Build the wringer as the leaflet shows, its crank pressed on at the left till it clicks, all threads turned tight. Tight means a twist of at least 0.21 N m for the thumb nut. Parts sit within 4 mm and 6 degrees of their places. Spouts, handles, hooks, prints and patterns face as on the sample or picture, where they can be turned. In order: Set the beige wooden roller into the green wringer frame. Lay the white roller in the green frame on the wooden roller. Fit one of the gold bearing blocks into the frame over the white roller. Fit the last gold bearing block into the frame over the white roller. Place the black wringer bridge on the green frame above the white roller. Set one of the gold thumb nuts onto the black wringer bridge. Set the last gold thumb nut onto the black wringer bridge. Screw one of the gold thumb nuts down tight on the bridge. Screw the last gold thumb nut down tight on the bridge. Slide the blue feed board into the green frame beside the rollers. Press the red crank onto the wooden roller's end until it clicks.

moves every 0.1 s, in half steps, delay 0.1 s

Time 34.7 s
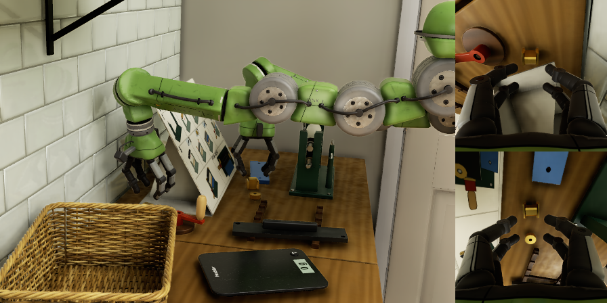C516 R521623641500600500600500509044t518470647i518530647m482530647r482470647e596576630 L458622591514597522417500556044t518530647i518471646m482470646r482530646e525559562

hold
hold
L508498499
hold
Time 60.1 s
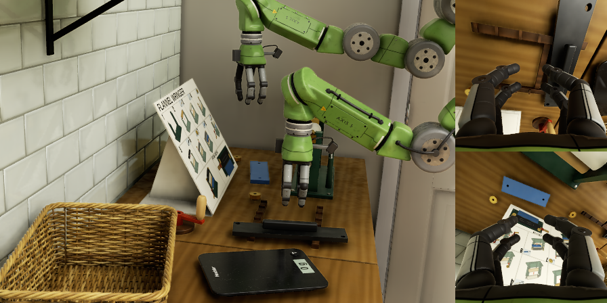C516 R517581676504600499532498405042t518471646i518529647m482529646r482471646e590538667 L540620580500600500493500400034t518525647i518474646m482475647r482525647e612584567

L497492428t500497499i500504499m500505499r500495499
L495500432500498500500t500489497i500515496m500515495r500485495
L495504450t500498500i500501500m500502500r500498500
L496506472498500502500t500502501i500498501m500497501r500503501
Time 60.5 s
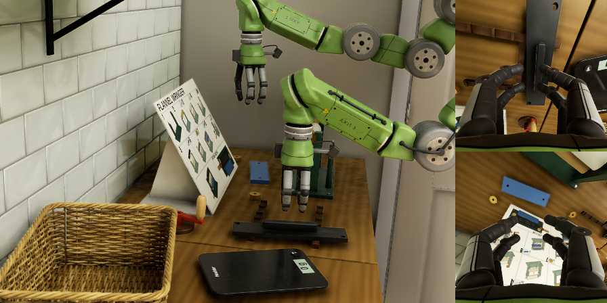C516 R517581675504600499532498405042t518471646i518529647m482529646r482471646e590538667 L538620566501600501495501400018t518517645i518483644m482485644r482515644e611582564

L499504488498500502500
L502502496r500504501
L502500500
hold
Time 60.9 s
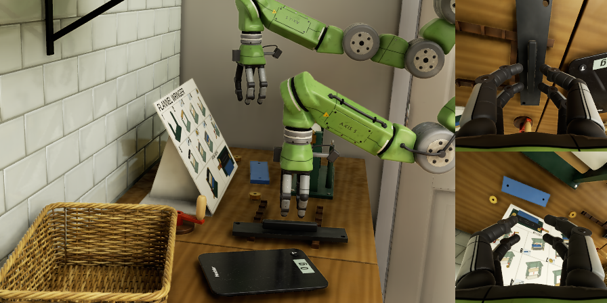C516 R517581676504600499532498405042t518471646i518529647m482529646r482471646e590538667 L538621564500600500495500400026t518521647i518479646m482479646r482521646e611583563

hold
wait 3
L502498502
hold
hold
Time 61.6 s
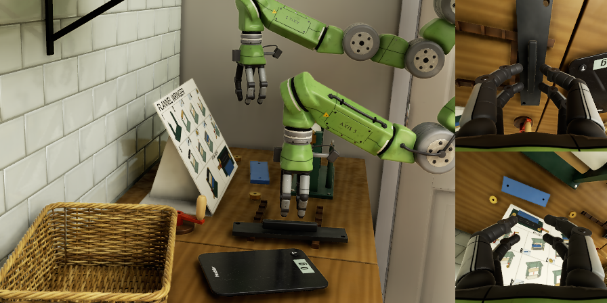C516 R517581675504600499532498405042t518471646i518529647m482529646r482471646e590538667 L538621564500600500495500400027t518521647i518478646m482479646r482521646e611583563

hold
L502510500
L500520500500502500500
L500528500
L502528500
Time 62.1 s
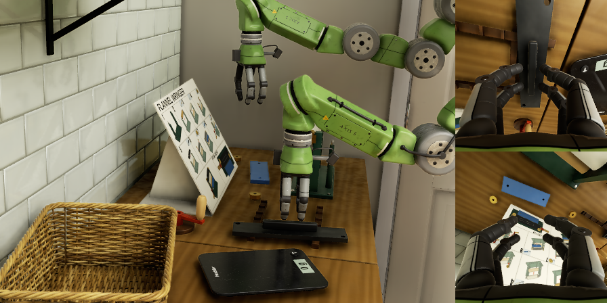C516 R517581675504600499532498405042t518471646i518529647m482529646r482471646e590538667 L538623564500600500494500400027t518521647i518478646m482479646r482521646e611584563

L502526500
L502520500
hold
hold
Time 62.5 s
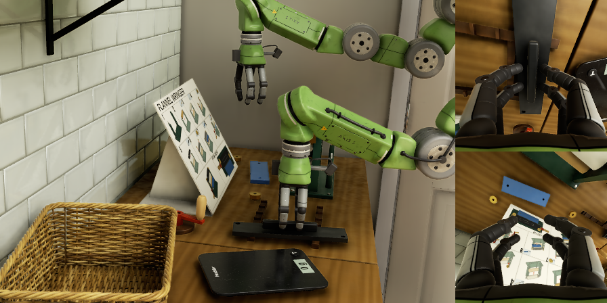C516 R517581675504600499532498405042t518471646i518529647m482529646r482471646e590538667 L537628564500600500494500400027t518521647i518478646m482479646r482521646e612586563

L502498500
hold
hold
R507508510500492500500i500499500 L502500500t500495500i500504500m500504500r500495500
R512518523500480500500
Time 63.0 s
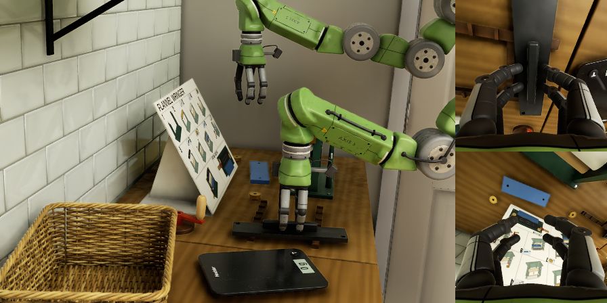C516 R517581675504600499532498405042t518471646i518529647m482529646r482471646e590538667 L537629564500600500494500400027t518521647i518478646m482479646r482521646e612586563

R519532539498464502500 L502500500t500495500m500504500
R521544551498448502500 Lt500495500i500504500m500504500r500495500
R526556564498430502500 Lt500495500i500504500m500504500r500495500
R529560568498414502500 Lt501500500m500504500r500495500
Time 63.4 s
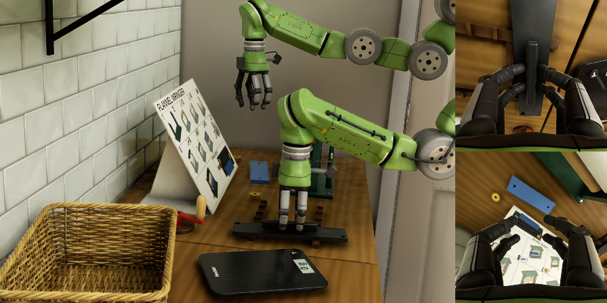C516 R520587683503600499554498416042t518471646i518529647m482529646r482471646e593541670 L537629564500600500494500400017t518516647i518483646m482483646r482516646e612586563

R531560568498408502500 Lt500501500i500504501m500500501r500499500
R529558566500406502500 L502496502t500489496i500513495m500514495r500486494
R528556564500406502500 L502484500t500478490i500527486m500528486r500472485
R528556562500406502500 L502466502t500471484i500536476m500537476r500461475
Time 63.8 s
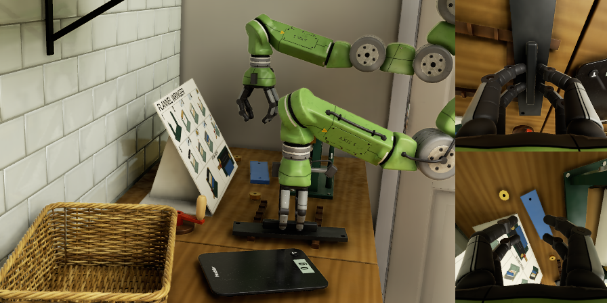C516 R526600697502600499594498465042t518471646i518528647m482529646r482471646e598546675 L537629564500600500494500400012t518514647i518486647m482485647r482514647e612586563

R526554564500404502500 L499442514500500502500i500536477r500463476
R528556564500404502500 L498426532502502502500t500474485
R529556568500408502500 L494420561502512502500
R531560568500412502500 L492422589500526502500m500536478
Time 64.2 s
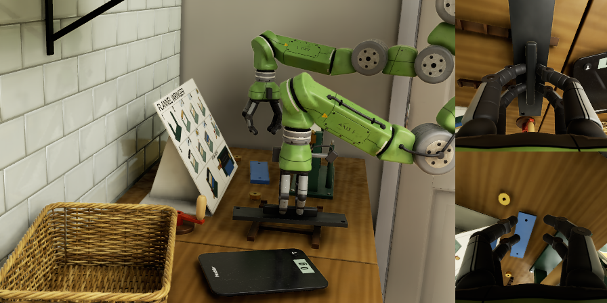C516 R531612710501600500594499533042t518471646i518528647m482529646r482471646e602549680 L537619567499600500493500400009t519512646i518487646m482487646r482512646e610583564

R528556564500424502500 L491430607500540502500
R524548555500440502500 L492438615500552502500
R517532539500460502500e503518518 L492444617500562500500
R511518521502478502500 L494448619500568500500
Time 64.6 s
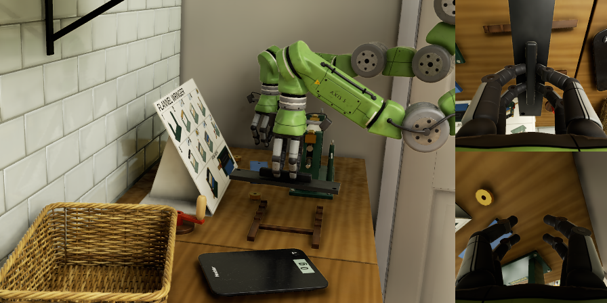C516 R537624724501600499563500578042t518471646i518528647m482529646r482471646e603552686 L535605588498600500467500405009t519512646i518486646m482487646r482512646e605572569

R507508510502490502500 L496452619500570502500
R506504502e500512502 L498454618502574502500
R504498500 L498452618502574500500
R504498498500500500500 L500452620500574500500
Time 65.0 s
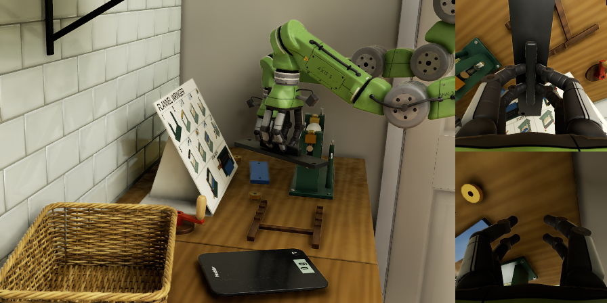C516 R538627727500600500554500584042t518471646i518528647m482529646r482471646e604555687 L534596613498600500425499433009t519512646i518487646m482487646r482512646e599562580

L504450620500574502500
L510448616500570502500
L517444609502564500500
L527442598502556500500
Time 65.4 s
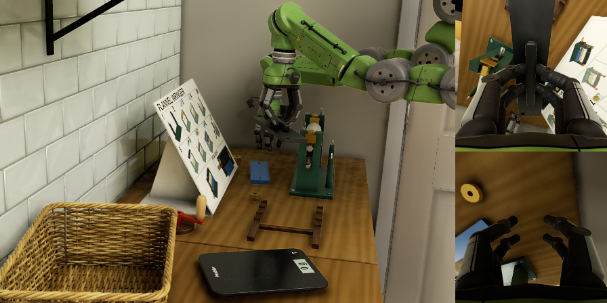C516 R538627727500600500554500584042t518471646i518528647m482529646r482471646e604555687 L535587638499600500402499480009t519512646i518487646m482487646r482512646e593551593

L537450572502544500500
L545462547502532500500
L540482523500520500500
L529494510500512500500
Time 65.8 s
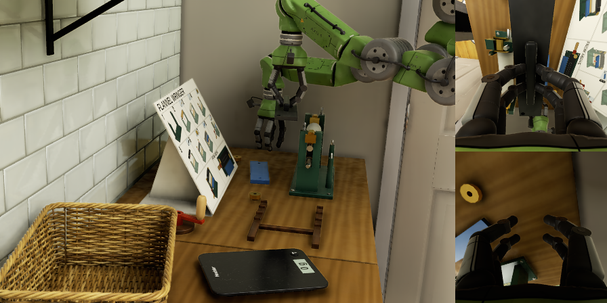C516 R538627727500600500554500584042t518471646i518528647m482529646r482471646e604555687 L542577655500600500401500514009t519512646i518487646m482487646r482512646e593541602

L516500503
L508500499502502500500
hold
hold
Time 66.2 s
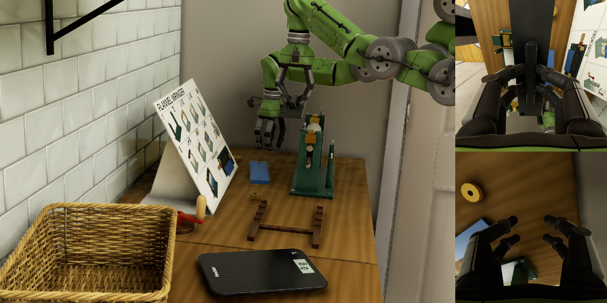C516 R538627727500600500554500584042t518471646i518528647m482529646r482471646e604555687 L546577657500600500402500519009t519512646i518487646m482487646r482512646e595541603

hold
hold
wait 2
R502498498 L504496496
L504496494
